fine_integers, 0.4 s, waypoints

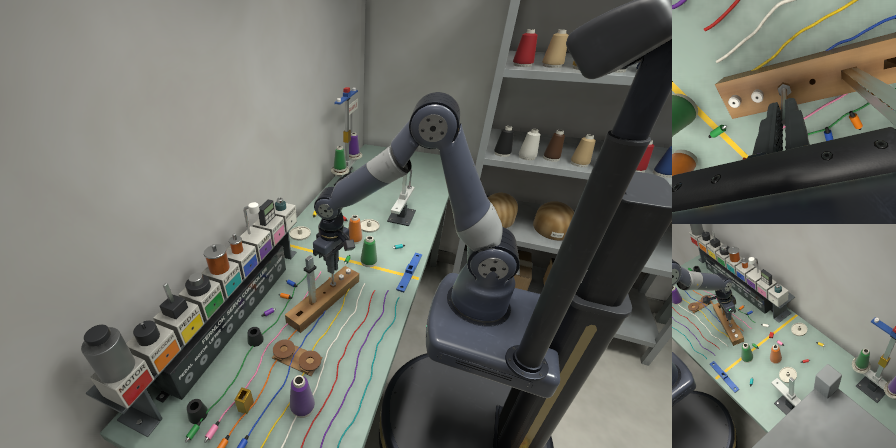R 473 46 109, 0 0 -100, 25 97 0, 7. Base. Camera 125 785 830, 34 -75 -57, -92 -40 -2
47316,4557,10879,-3987,-31146,72,663,0,0,0

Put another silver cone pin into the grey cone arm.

48267,556,14301,-2402,-31348,7,0,-12,-72,-1
